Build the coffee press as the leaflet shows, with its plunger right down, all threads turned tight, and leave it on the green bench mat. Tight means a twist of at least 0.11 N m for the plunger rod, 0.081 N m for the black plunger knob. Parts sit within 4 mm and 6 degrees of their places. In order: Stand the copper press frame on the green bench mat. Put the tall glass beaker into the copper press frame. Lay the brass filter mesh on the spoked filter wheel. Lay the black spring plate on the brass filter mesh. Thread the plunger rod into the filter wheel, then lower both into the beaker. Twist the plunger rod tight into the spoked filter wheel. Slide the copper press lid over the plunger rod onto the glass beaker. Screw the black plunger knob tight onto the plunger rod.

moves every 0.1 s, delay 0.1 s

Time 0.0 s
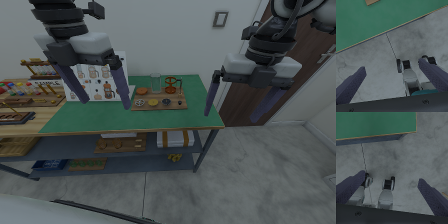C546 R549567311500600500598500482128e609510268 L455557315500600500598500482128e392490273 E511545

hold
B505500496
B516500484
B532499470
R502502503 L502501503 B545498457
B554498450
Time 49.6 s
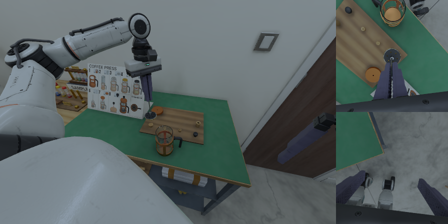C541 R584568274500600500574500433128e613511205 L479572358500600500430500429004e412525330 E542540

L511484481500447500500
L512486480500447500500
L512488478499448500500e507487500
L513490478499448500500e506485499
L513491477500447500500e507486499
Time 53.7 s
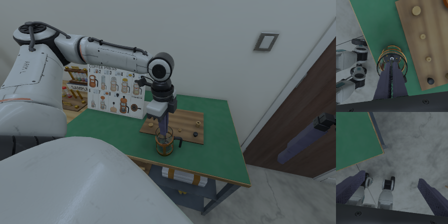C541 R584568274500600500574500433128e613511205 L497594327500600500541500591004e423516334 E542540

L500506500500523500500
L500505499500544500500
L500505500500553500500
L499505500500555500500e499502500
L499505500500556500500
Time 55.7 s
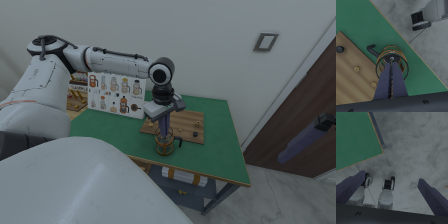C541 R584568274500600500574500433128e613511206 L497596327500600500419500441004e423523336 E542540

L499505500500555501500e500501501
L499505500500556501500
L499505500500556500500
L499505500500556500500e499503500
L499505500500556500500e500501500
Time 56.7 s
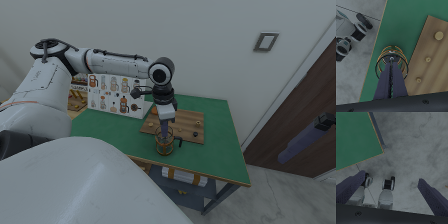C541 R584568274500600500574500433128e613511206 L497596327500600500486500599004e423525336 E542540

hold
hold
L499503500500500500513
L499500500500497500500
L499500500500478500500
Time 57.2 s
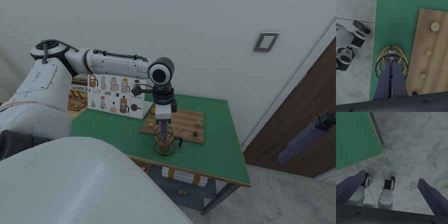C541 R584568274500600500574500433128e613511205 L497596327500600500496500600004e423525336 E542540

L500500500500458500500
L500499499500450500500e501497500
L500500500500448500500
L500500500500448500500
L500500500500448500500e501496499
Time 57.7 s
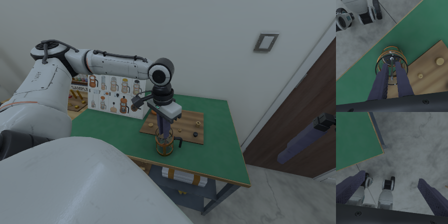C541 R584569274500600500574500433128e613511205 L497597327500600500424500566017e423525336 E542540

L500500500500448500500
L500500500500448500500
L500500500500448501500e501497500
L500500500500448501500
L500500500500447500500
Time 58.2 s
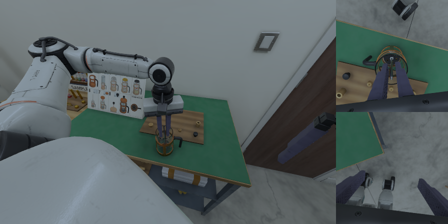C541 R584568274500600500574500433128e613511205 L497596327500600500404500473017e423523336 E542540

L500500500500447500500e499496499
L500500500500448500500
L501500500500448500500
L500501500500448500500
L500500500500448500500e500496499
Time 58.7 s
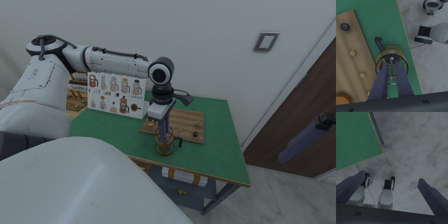C541 R584568274500600500574500433128e613511205 L497596327500600500470500405017e423522336 E542540

L500500500500448500500
L500500500500448500500
L500500500500448500500e500496499
L500500500500448500500
L500500500500448500500
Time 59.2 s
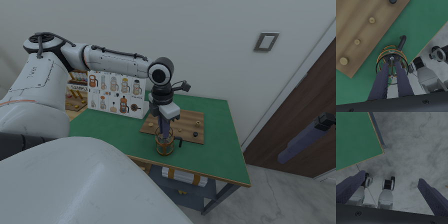C541 R584568274500600500574500433128e613511205 L497596327500600500563500422017e423521335 E542540

L500500500499448500500
L500500500499448500500e500496499
L500500500500447500500
L500500500500447500500
L500500500500452500500
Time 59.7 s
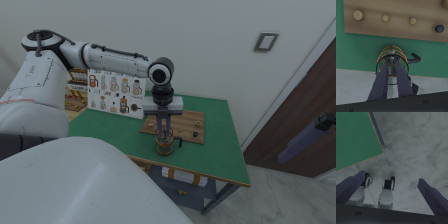C541 R584568274500600500574500433128e613511205 L497596327500600500599500511017e423519335 E542540

L500500500500470500500
hold
hold
L500500500500500500483
hold
hold
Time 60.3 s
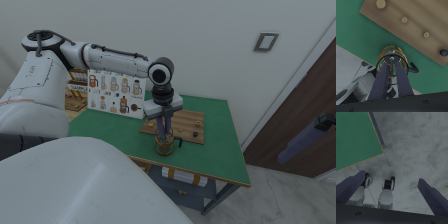C541 R584568274500600500574500433128e613511205 L497596327500600500589500546017e423520335 E542540

hold
hold
hold
L500501500500501500500
L500503500500508500500
L500505500500518500500
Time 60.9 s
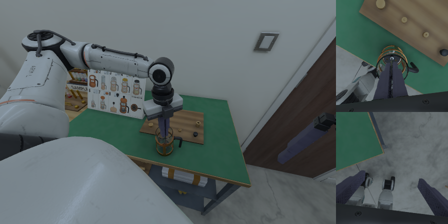C541 R584568274500600500574500433128e613511205 L497596327500600500590500544004e423520335 E542540

L499505500500534500500
L499505500500548500500
L499505500500554500500e499503500
L499505500500556500500e500501500
L500505500500556500500e500503501
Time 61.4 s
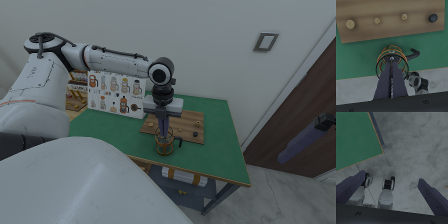C541 R584568274500600500574500433128e613511206 L497596327500600500595500469004e423521336 E542540

L500505500500555500500e500504501
L499505500500555500500e499505501
L499505500500556500500e499505501
L499505500500556500500e500502500
L499505500500556500500
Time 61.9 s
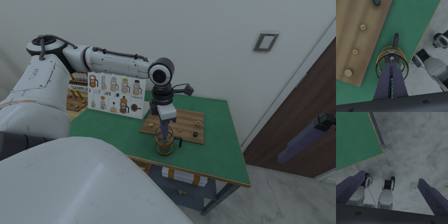C541 R584568274500600500574500433128e613511206 L497597327500600500521500402004e423522336 E542540

L499505500500556500500
L499505500500555500500
L499505500500555500500e501501500
L499505500500556500500
L499505500500556500500
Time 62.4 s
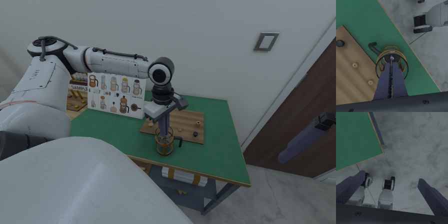C541 R584568274500600500574500433128e613511206 L497596327500600500426500433004e423523336 E542540

L499505500500556501500
L499505500500556501500e501501501
L499505500500556500500e500501500
L499505500500555500500e500501500
L499505500500555500500
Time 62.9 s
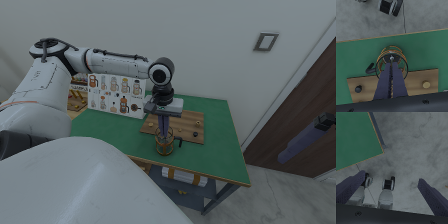C541 R584568274500600500574500433128e613511206 L497597327500600500405500530004e423524336 E542540

L499505500500556500500
L499505500500556500500
L499505500500556500500e499502500
L499505500500552500500
L499505500500532500500
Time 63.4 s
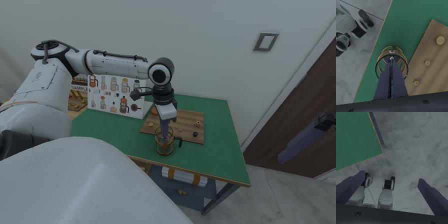C541 R584568274500600500574500433128e613511206 L497596327500600500477500597004e423525337 E542540

L499505500500512500500
hold
hold
L499503500500500500513
L499501500500496500500
L499500500500478500500
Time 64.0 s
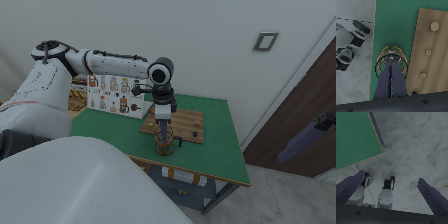C541 R584568274500600500574500433128e613511205 L497596327500600500496500600004e423526336 E542540

L500500500500459500500
L500500500500450500500e501495499
L500500500500448500500
L500500500500448500500
L500501500500448500500
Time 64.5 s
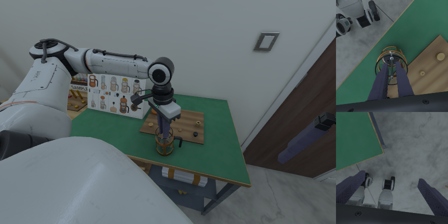C541 R584568274500600500574500433128e613511205 L497596327500600500432500573017e422524336 E542540

L500501500500448500500e501498500
L500500499500448500500
L500500500500448500500
L500500500500448501500e501496500
L500500500500448501500
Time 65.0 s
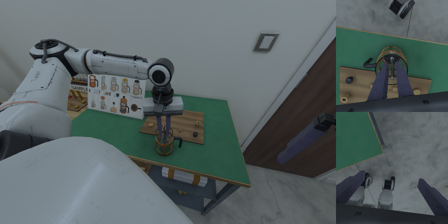C541 R584568274500600500574500433128e613511205 L497597327500600500401500483017e422525336 E542540

L500500500500448500500
L500500500500448500500e499497499
L500500500500448500500
L501500500500448500500
L500500500500448500500e500497499
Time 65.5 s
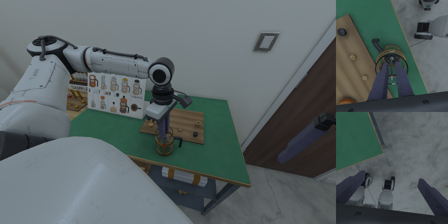C541 R584568274500600500574500433128e613511205 L497596327500600500460500408017e423523336 E542540

L500500500500448500500
L500500500500448500500
L500500500500448500500e500496499
L500500500500448500500
L500500500500449500500
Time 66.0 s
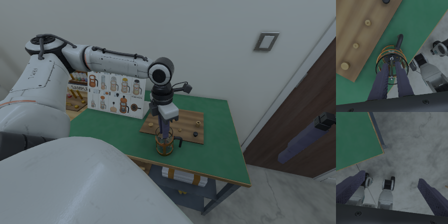C541 R584568274500600500574500433128e613511205 L497596327500600500554500416017e423521335 E542540

L500500500500449500500
L500500500500448500500e500496499
L500500500500451500500
L500500500500470500500
L500500500500490500500
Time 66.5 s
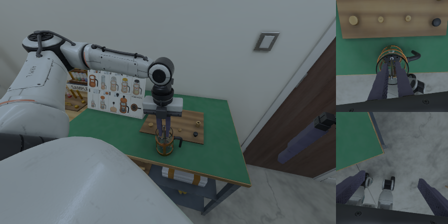C541 R584568274500600500574500433128e613511205 L497596327500600500600500497017e423520335 E542540

hold
L500500500500500500483
hold
hold
hold
hold
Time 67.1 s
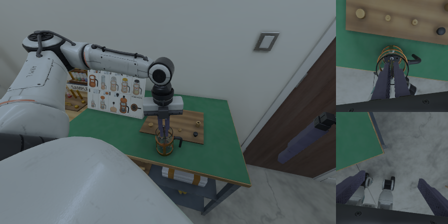C541 R584568274500600500574500433128e613511205 L497596327500600500600500506005e423520335 E542540

hold
L500501500500501500500
L500503500500508500500
L500505500500518500500
L500505500500534500500
L500505500499548500500e499503501
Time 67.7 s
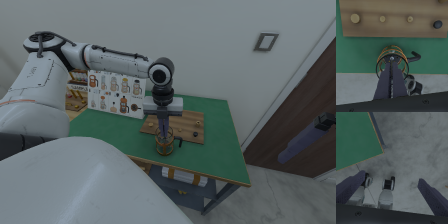C541 R584568274500600500574500433128e613511206 L497596327500600500599500486004e423520336 E542540

L500505500499554500500e500503501
L500505500500555500500e500503501
L500505500500556500500e500504501
L500505500499556500500e501504501
L500505500500556500500e500502500
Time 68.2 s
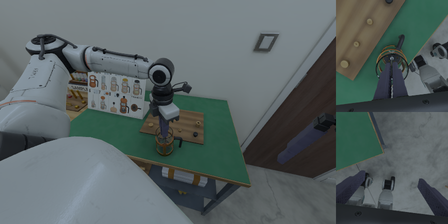C541 R584568274500600500574500433128e613511206 L497597327500600500540500409004e423522336 E542540

L500505499500556500500e500504501
L500505500500555500500e501504501
L499505500500555500500e500501500
L499505500500556500500
L499505500500556501500
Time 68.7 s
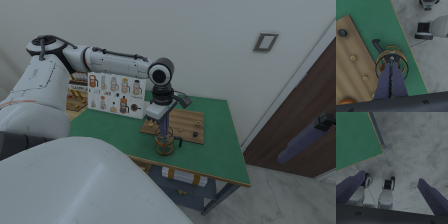C541 R584568274500600500574500433128e613511206 L497597327500600500442500419004e423522336 E542540

L499505500500555501500
L499505500500555500500e500502500
L499505500500556500500
L499505500500556501500
L499505500500556500500
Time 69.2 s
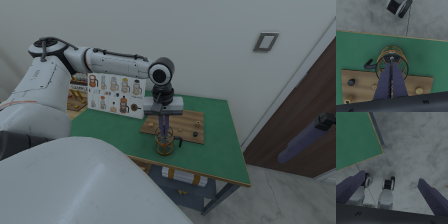C541 R584568274500600500574500433128e613511206 L497596327500600500400500510004e423523336 E542540

L499505500500556500500e499501500
L499505500500556500500
L499505500500555500500
L499505500500555500500
L499505500500552500500e499501500
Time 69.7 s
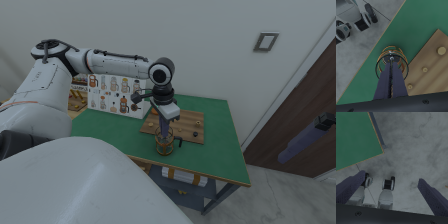C541 R584568274500600500574500433128e613511206 L497596327500600500458500591004e423525337 E542540

L499505500500533500500
L499505500500512500500
hold
hold
L499503500500500500513
L499501500500497500500
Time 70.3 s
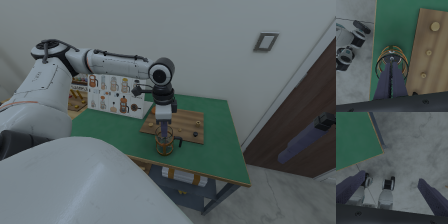C541 R584568274500600500574500433128e613511206 L497597327500600500496500600004e423525337 E542540

L499500500500478500500
L500500500500458500500
L500500500501450500500
L500500500501449500500e500497500
L500500500500448500500
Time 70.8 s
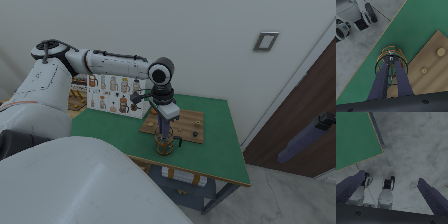C541 R584568274500600500574500433128e613511205 L497597327500600500439499579017e423525336 E542540

L500500500500448500500e500495499
L500500500500448500500
L500500500500448500500
L500500500500448500500
L500500500500448500500e500496499
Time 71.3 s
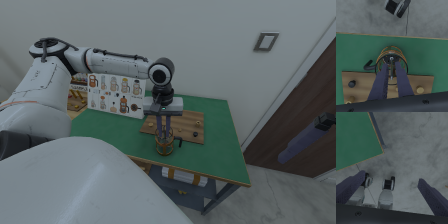C541 R584568274500600500574500433128e613511205 L497597327500600500400500493017e423524336 E542540

L500500500500448500500
L500500500500448500500
L500500500500448500500
L500500500500448500500e501496499
L500500500500448500500
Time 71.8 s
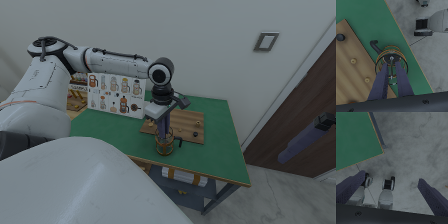C541 R584568274500600500574500433128e613511205 L497597327500600500451500413017e423523336 E542540

L500500500500448500500
L500501500500448500500e501498500
L500500500500448500500
L500500500500448500500
L500500500500448500500e500496499
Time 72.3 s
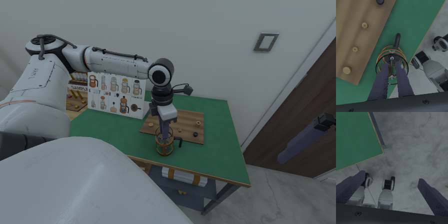C541 R584568274500600500574500433128e613511205 L497597327500600500546500411017e423522336 E542540

L500500500500448500500
L500500500500449500500
L500500500499449500500e500497499
L500500500500451500500
L500500500500470500500
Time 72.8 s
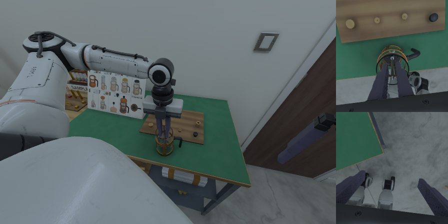C541 R584568274500600500574500433128e613511205 L497597327500600500599500488017e423520335 E542540

L500500500500490500500
hold
L500500500500500500483
hold
hold
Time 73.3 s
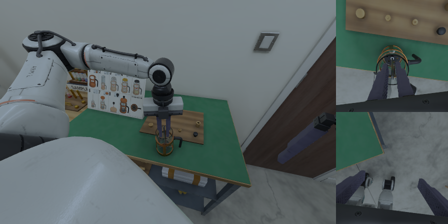C541 R584568274500600500574500433128e613511205 L497597327500600500600500506016e423520335 E542540

hold
L500501500500502500500
L500503500500508500500
L500505500500518500500
L500505500500534500500
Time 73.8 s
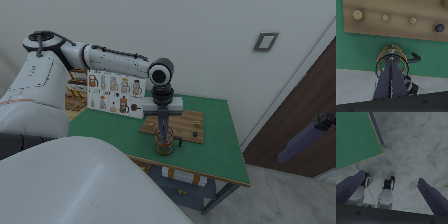C541 R584568274500600500574500433128e613511206 L497597327500600500600500497004e423520335 E542540

L500506500500548500500e499501500
L500506500500554500500
L500506500500555500500
L500506500500555500500
L500506500500556500500e500503501
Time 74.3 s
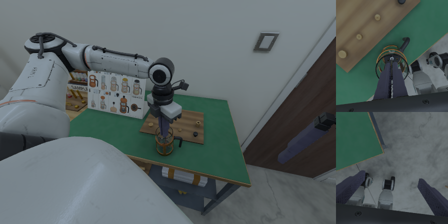C541 R584568274500600500574500433128e613511206 L497597327500600500559500419004e423521336 E542540

L500506500500556500500e500502501
L500506500500556500500e500503501
L500506500500556500500e500504501
L499506500500555500500e500503500
L499506500500555500500e500502500
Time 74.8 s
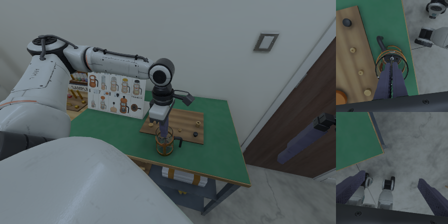C541 R584568274500600500574500433128e613511206 L497597327500600500459500409004e423522336 E542540

L499506500500556500500
L499507500500556500500
L499507500500555500500
L500507500500555501500e501503502
L500507500500556501500e501500501
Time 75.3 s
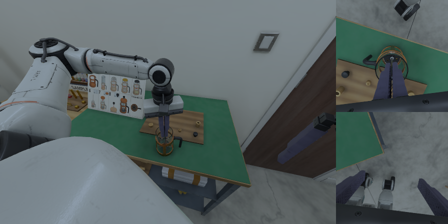C541 R584568274500600500574500433128e613511206 L497597327500600500401500488004e423524336 E542540

L499507501500556500500e500502500
L499507500500556500500e499503500
L499507500500556500500
L499506500500556501500
L499506500500556501500
